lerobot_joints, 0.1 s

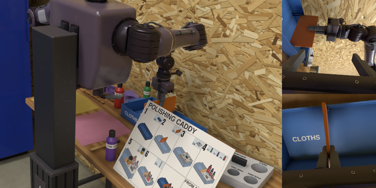R joints 87 -5 -115 65 -66 7 169, 491 59 120, 0 0 -100, -10 -99 0, 5. L joints 37 77 -122 117 61 27 -43, 331 178 204, 70 -71 0, 0 0 100, 110. Torso joints 888. Base. Camera -707 -1033 846, 64 66 -39, 74 -67 8
{"right_j1.pos": 87.1, "right_j2.pos": -5.3, "right_j3.pos": -114.7, "right_j4.pos": 65.1, "right_j5.pos": -66.3, "right_j6.pos": 7.1, "right_j7.pos": 168.6, "right_grip.pos": 4, "left_j1.pos": 37.1, "left_j2.pos": 77.0, "left_j3.pos": -122.2, "left_j4.pos": 117.2, "left_j5.pos": 60.8, "left_j6.pos": 26.6, "left_j7.pos": -42.9, "left_grip.pos": 100, "t1.pos": 887.7, "forward.pos": 0.0, "left.pos": 0.0, "turn_left.pos": 0.0}

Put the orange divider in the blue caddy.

{"right_j1.pos": 85.8, "right_j2.pos": -4.9, "right_j3.pos": -113.4, "right_j4.pos": 64.6, "right_j5.pos": -67.1, "right_j6.pos": 5.6, "right_j7.pos": 167.6, "right_grip.pos": 0, "left_j1.pos": 37.3, "left_j2.pos": 77.3, "left_j3.pos": -122.2, "left_j4.pos": 117.6, "left_j5.pos": 60.6, "left_j6.pos": 26.6, "left_j7.pos": -43.0, "left_grip.pos": 100, "t1.pos": 885.9, "forward.pos": 0.0, "left.pos": 0.0, "turn_left.pos": 0.0}
